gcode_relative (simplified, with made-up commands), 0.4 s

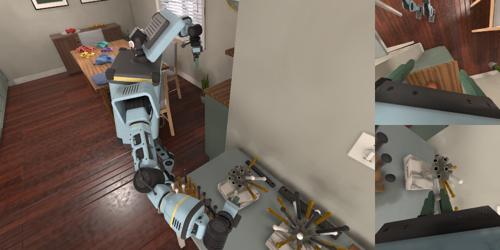R 395 -615 996, 54 72 -44, 36 27 89, 16. L 341 291 1216, 0 0 -100, 0 100 0, 110. Base. Camera 215 -1002 1742, 2 77 -64, 100 -7 -6

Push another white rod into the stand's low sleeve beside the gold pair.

T1 G91 G1 X15.5 Y10.1 Z-7.0 A3.1 B-0.7 C-1.1 S0.5
